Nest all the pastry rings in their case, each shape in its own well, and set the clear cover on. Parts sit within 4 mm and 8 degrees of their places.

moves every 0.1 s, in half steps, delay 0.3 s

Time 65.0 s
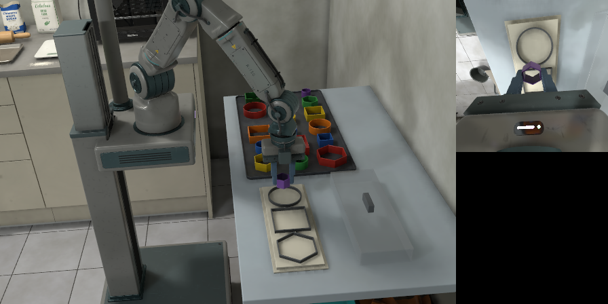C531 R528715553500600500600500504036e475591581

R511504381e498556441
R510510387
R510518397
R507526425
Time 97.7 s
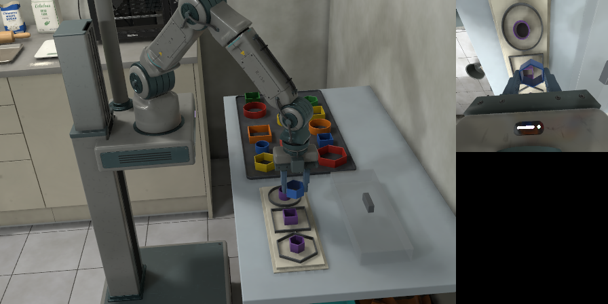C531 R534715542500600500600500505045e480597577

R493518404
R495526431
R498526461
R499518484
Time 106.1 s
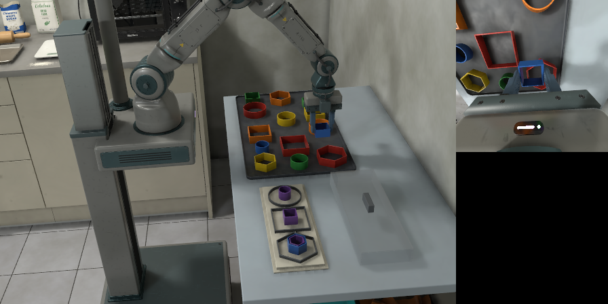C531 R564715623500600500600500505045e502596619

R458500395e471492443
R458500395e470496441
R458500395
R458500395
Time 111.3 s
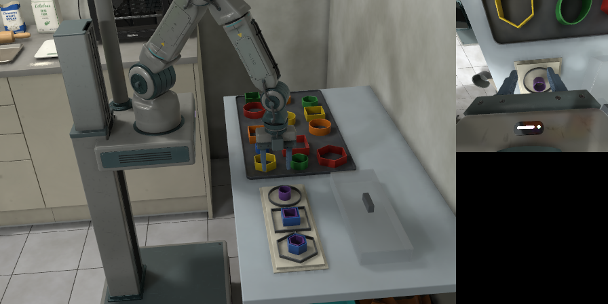C531 R524720583500600499600500505060e482586596

R487500613
R485502614
R486506608
R487512603
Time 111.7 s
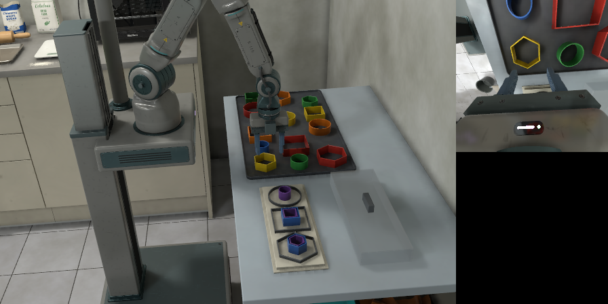C531 R521720606500600499600500505060e483582609

R490520582
R493524553
R496520527
R498510508
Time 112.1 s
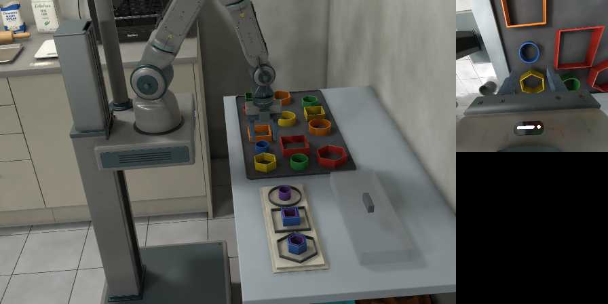C531 R518721628500600499600500505060e484581623

hold
R500500500
hold
R500504500
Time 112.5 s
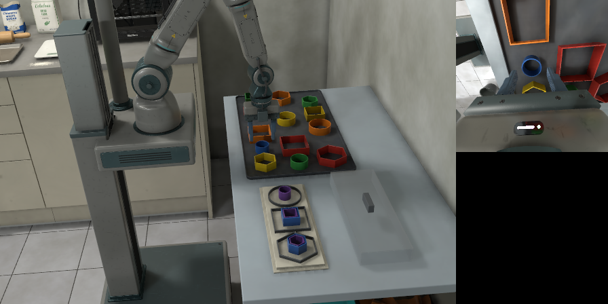C531 R517725633500600500600500505060e488583628

R500520500
R500538500
R501544502
R500536500
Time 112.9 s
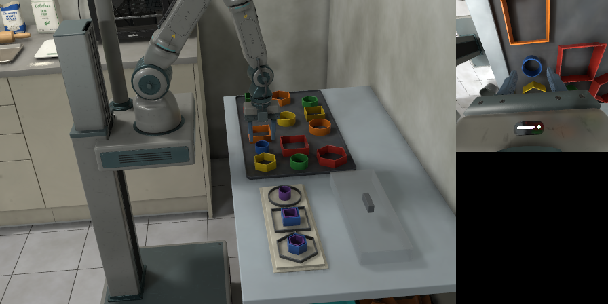C531 R517725633500600500600500505060e488583628

R500520500
hold
hold
R500500500500500500483
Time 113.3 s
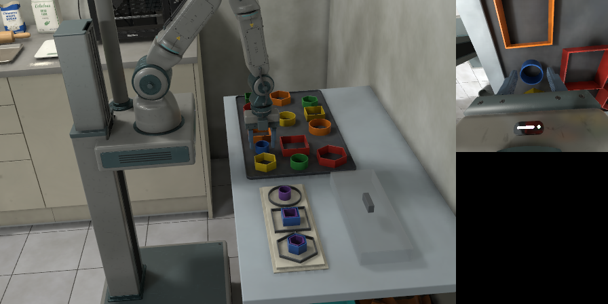C531 R517733633500600500600500505060e495589630

hold
hold
hold
hold
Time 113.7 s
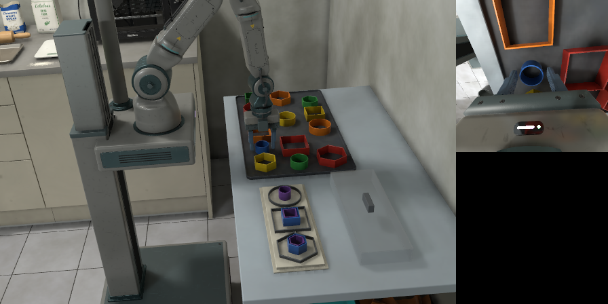C531 R517734633500600500600500505047e496590630

R500500500500500500496
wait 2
R500480500
R499458498
R499440491e443458476
R501438480
R508444458
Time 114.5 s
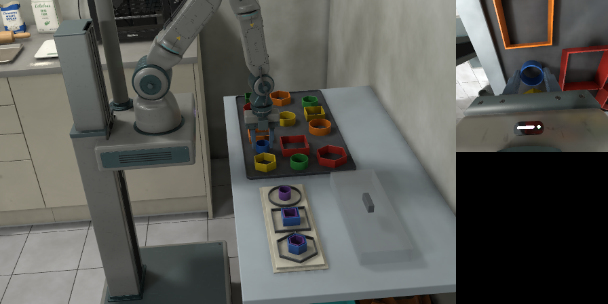C531 R517731633500600500600500505046e495589630

R512454439
R515468415
R518480398
R519492388
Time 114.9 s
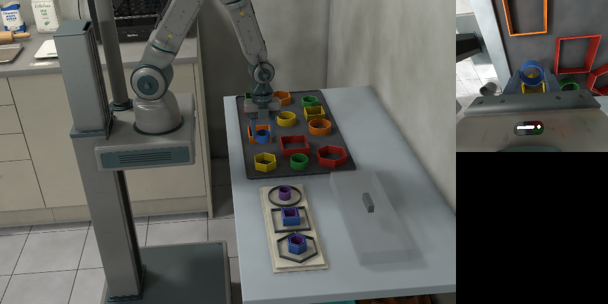C531 R518719627500600500600500505046e484581624

R518498384
R518500384
R518500384
R518502384e500522432
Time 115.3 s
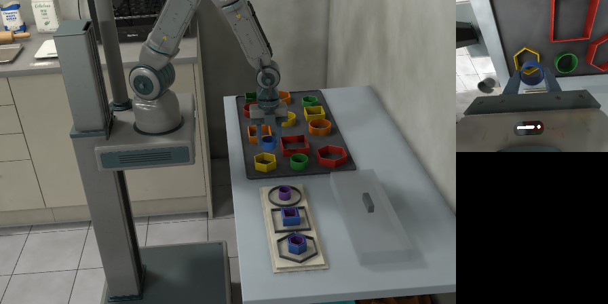C531 R522716607500600500600500505046e480580613

R521504384
R519510388
R518514401
R512522429
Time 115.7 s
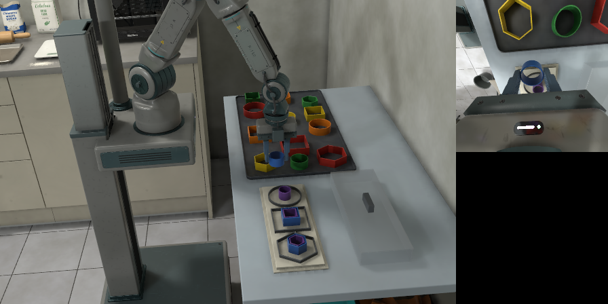C531 R526716583500600500600500505046e480583601

R505524458
R502516482
R501506494
hold
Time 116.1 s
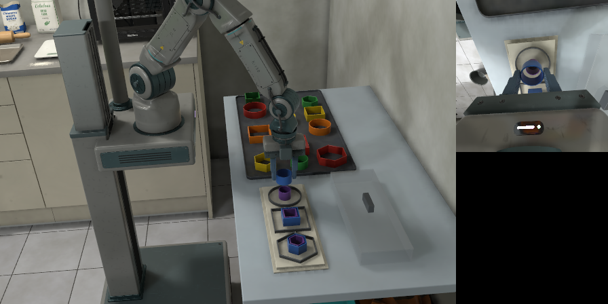C531 R529719566500600500600500505046e482590589

hold
R501510502
R502520503
R501530502
R500530500
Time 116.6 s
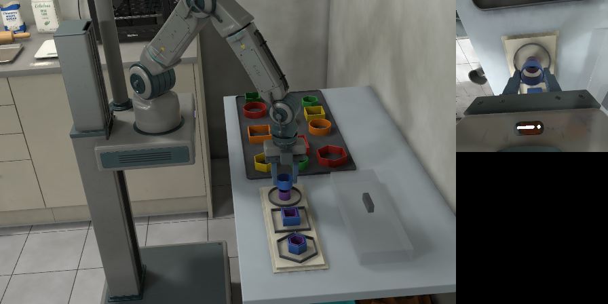C531 R529721564500600499600500505046e483591587

R500530500
R500528500
R500524500
R498518501
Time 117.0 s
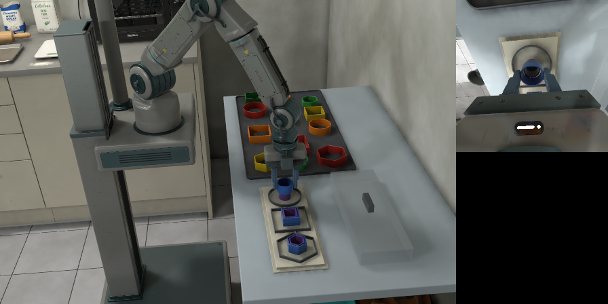C531 R530726564500600500600500505046e486594586

hold
hold
hold
R500500500500500500510
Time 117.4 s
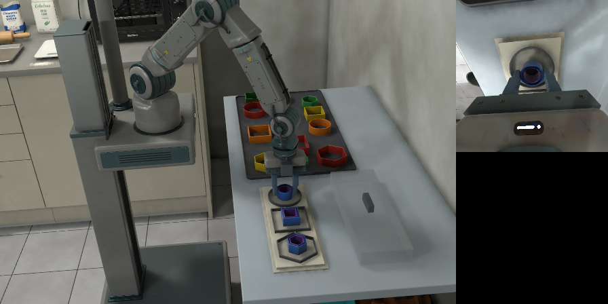C531 R530731564500600500600500505046e488597585

R500500500500500500508
R500496500
R500480500
R502462503
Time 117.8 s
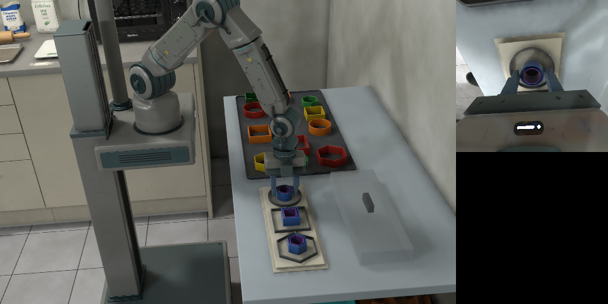C531 R529731565500600500600500505056e489597585

R506452520
R512454543500500500516
R519464571e495472542
R525476594
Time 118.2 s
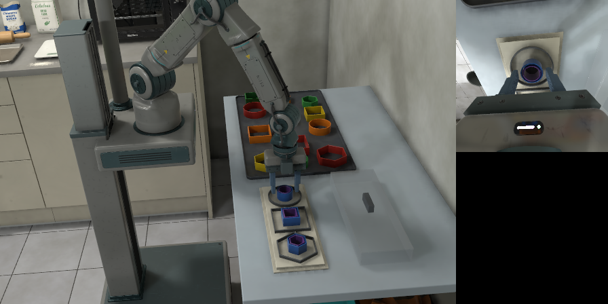C531 R530728565500600499600500505054e487595586

R530486608
R531494614
R531498617
R530500615
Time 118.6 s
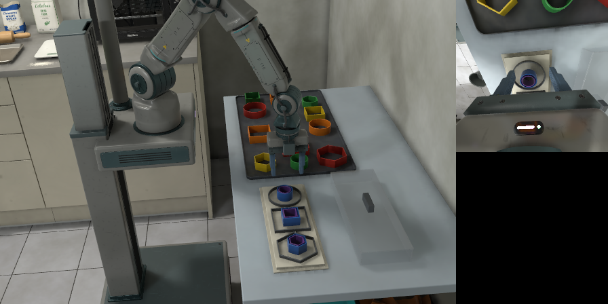C531 R533720577500600499600500505070e485589594

R531500617
R532500616
R532500616e521506556
R531500614
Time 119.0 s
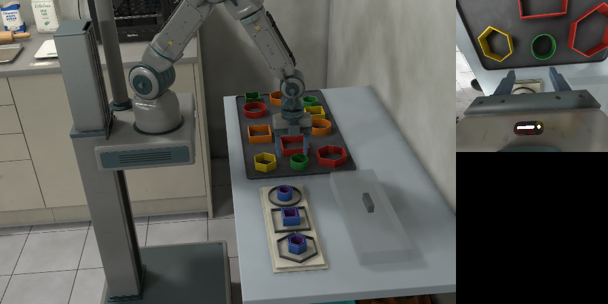C531 R539719601500600499600500505070e490588608

R530500615
R532500616
R531500617
R531500614
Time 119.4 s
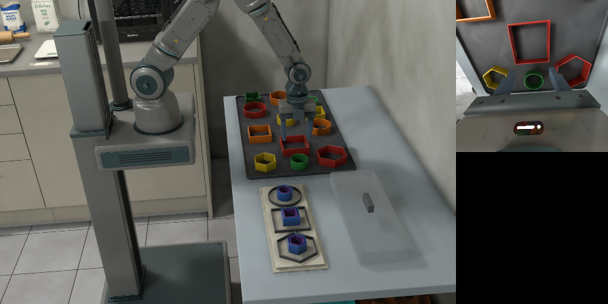C531 R545719625500600499600500505070e495589620

R531500614
R532500616e518524555
R531500617
R531500617
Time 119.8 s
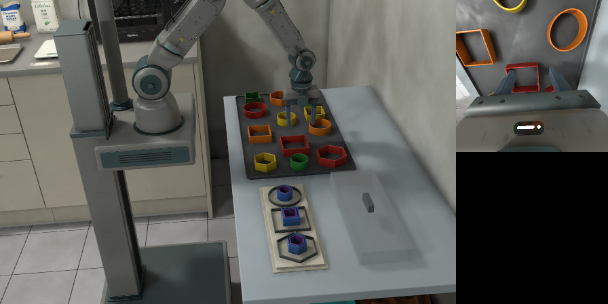C531 R551719648500600499600500505070e498592634

R531500614
R531502614
R531502614
R530502615
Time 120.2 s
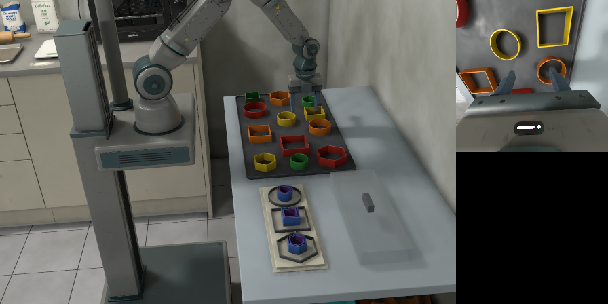C531 R557719672500600500600500505070e502597646

R529508611e518552555
R527516600
R521522570
R512524543
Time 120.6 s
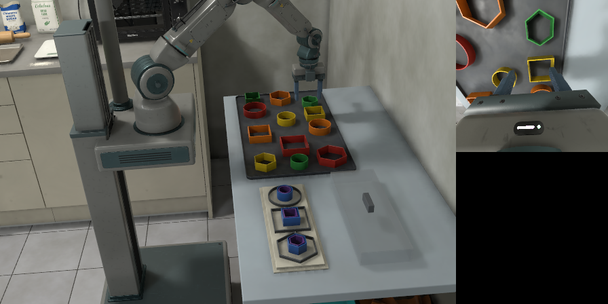C531 R563719695499600500600501505070e505606659

R504516517
hold
hold
R500498500
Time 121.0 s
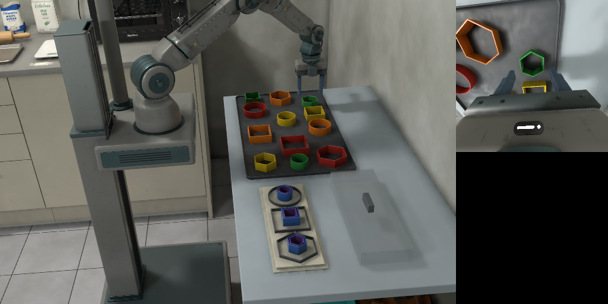C531 R567723711499600499600501505070e508616668

hold
R500512500
R499532498
R499546498
R500544500
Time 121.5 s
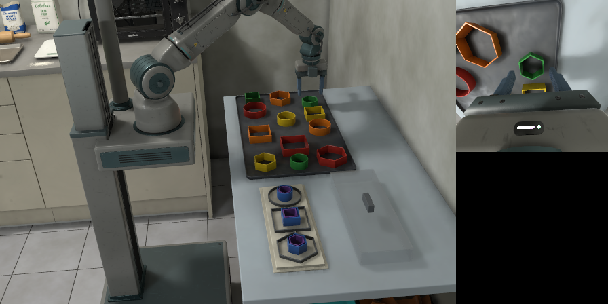C531 R567724712500600500600500505070e508617668

R498530501
hold
R500504500
hold
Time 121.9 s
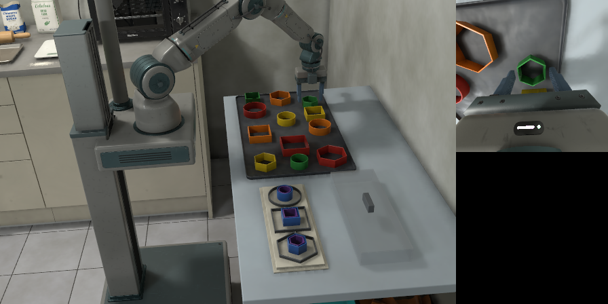C531 R567732712500600500600500505070e510621670

R502500499500500500483
hold
hold
hold
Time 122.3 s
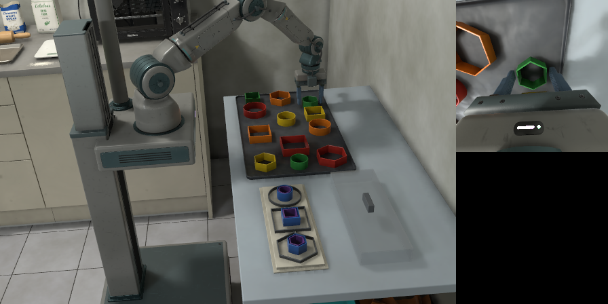C531 R567734712500600500600500505070e511622670

R499500498500500500497
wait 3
R500478500
R500456500
R498436494
R495436479
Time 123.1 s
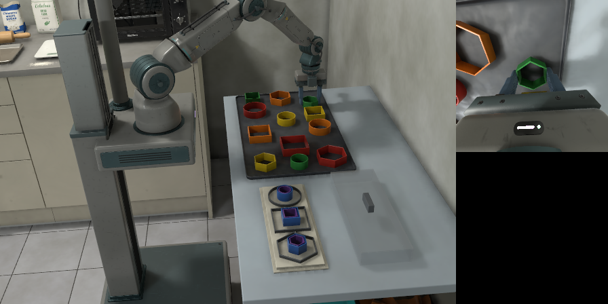C531 R567734711500600500600500505055e510621670

R494440458
R489452437
R483466415e485446442
R481480397
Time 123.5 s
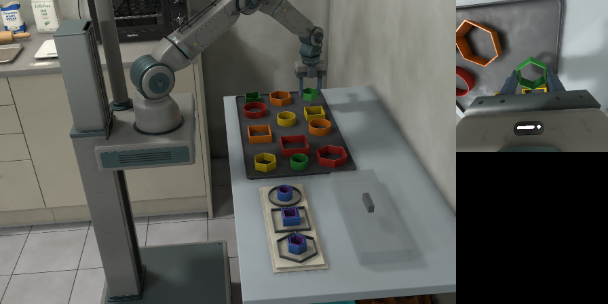C531 R567723710500600500600500505055e508615668

R478490385
R478496382
R478500382
R478500382
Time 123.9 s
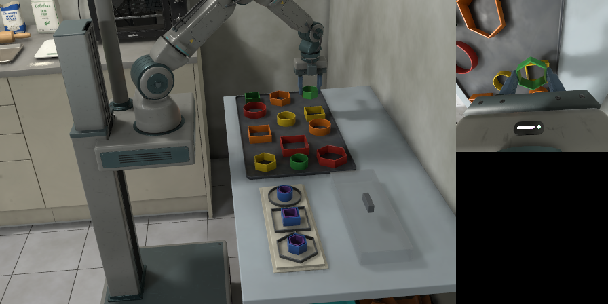C531 R564716694500600500600500505055e504604657

R478500382
R478498382e486476432
R478500382
R478500382
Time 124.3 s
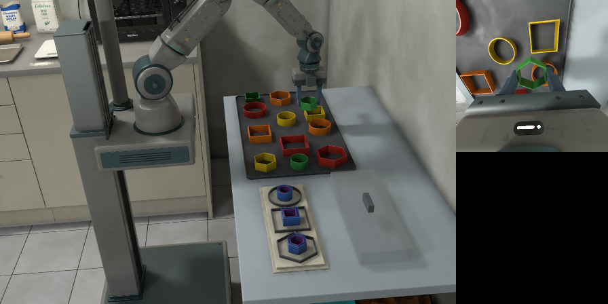C531 R560715670500600500600500505055e501596645

R478500382
R478500382
R477500380
R478500382
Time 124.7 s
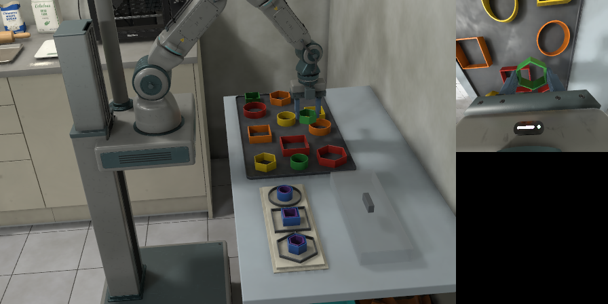C531 R556715646500600500600500505055e498591632

R478498382
R478498382e483498432
R478500382
R478500382
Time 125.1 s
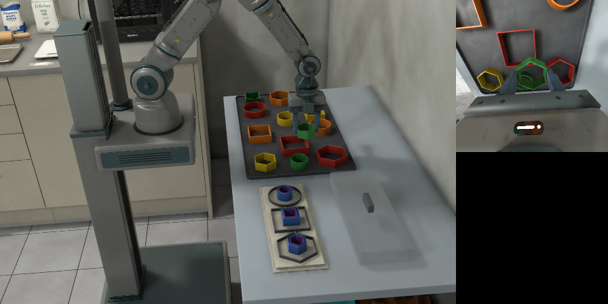C531 R551715622500600500600500505055e495589620

R479500384
R478500382
R478500382
R478500382
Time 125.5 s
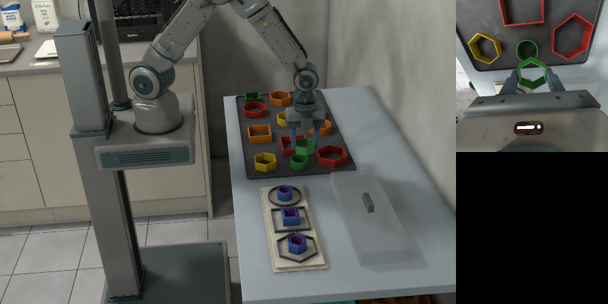C531 R547715598500600500600500505055e492589607

R478500382
R478500382e481520436
R478500382
R478500382
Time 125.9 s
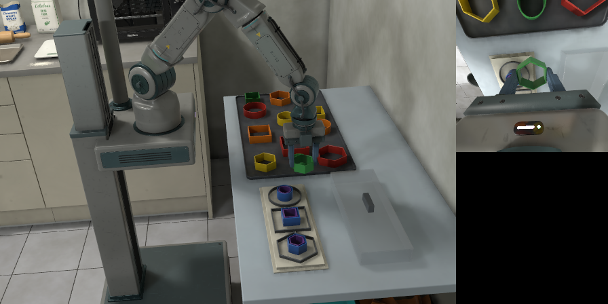C531 R543715574500600500600500505055e488591595

R478500382
R478500382
R478502382
R478504385
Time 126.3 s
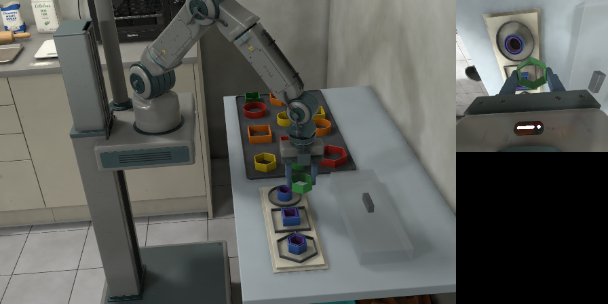C531 R539715550500600500600500505055e485596582

R480510388
R482518399
R487526427e491548455
R492528460
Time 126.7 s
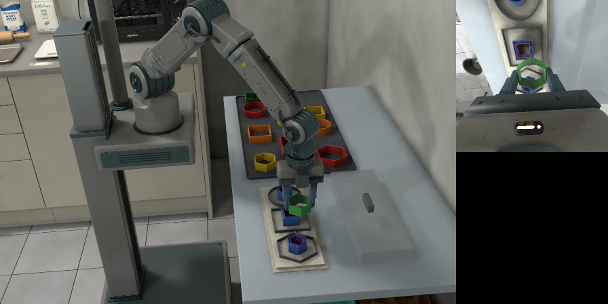C531 R534716523500600500600500505055e482606568

R496518483
hold
hold
hold
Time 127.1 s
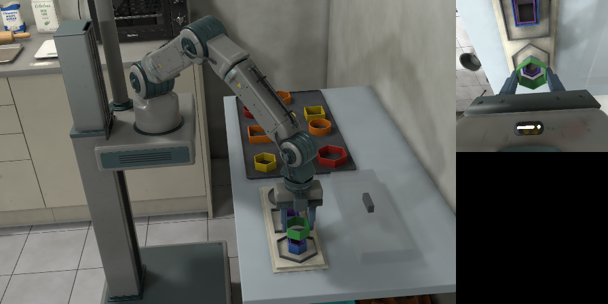C531 R532720510500600500600500505055e481612562

hold
R501512502
R499522503
R499530503
R501530502
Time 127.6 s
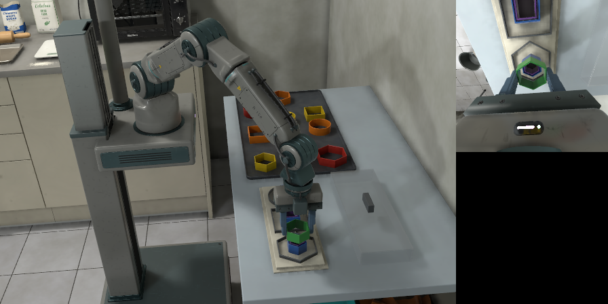C531 R532721509500600499600500505055e481613561

R500530500
R500530500
R500524500
R500518500
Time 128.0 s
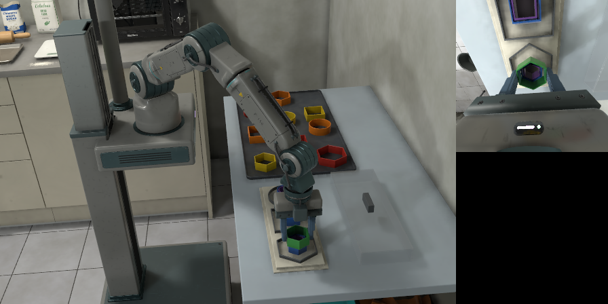C531 R532727510500600499600500505055e482616561

R500510500
hold
hold
R500500500500500500509
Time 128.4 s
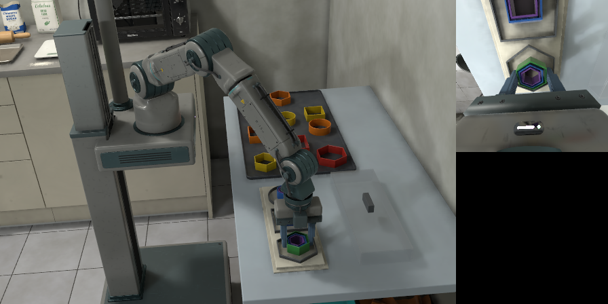C531 R532732510500600499600500505055e483619559

hold
hold
hold
R500496500
R500480500
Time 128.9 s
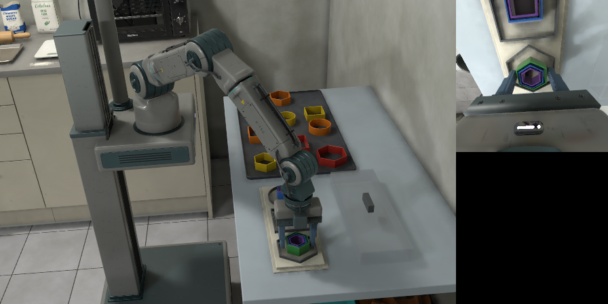C531 R532732510500600499600500505064e483619559

R498462504
R496452519
R496454541500500500506
R497462570
R495474593
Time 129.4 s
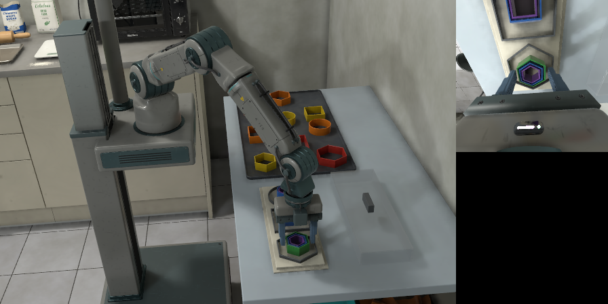C531 R532728510500600499600500505064e483617560

R492486607
R491492612
R492498617e498454550
R491498619
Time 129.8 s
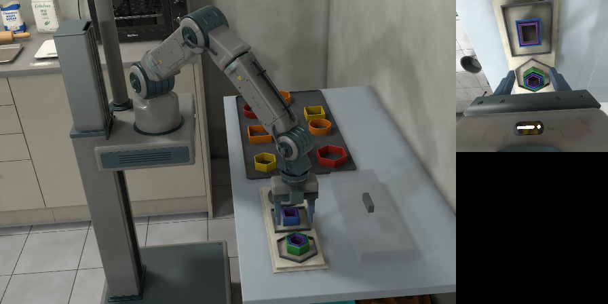C531 R531720522500600499600500505070e481605568

R490500618
R491500615
R491500615
R492500617
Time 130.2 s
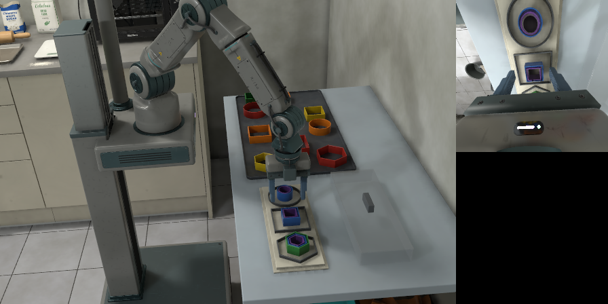C531 R529720546500600499600500505070e481595579

R492498617
R492500617
R491500615
R492500617
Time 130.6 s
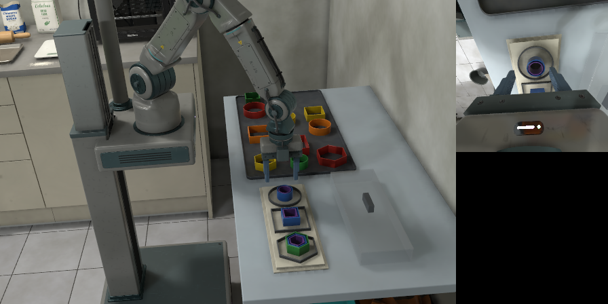C531 R527720569500600499600500505070e482589592

R492498617e504484555
R490500618e504488555
R491500615e504490560
R491500615e504492567
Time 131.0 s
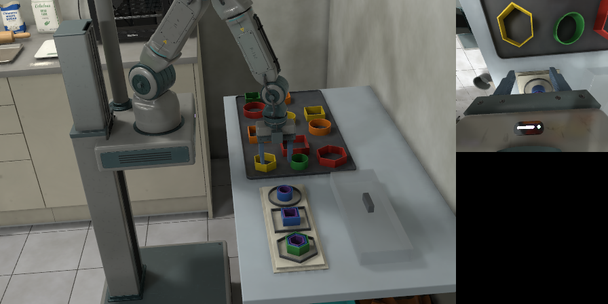C531 R525720593500600499600500505070e484584605

R492500617
R492500617
R492500617
R491500615
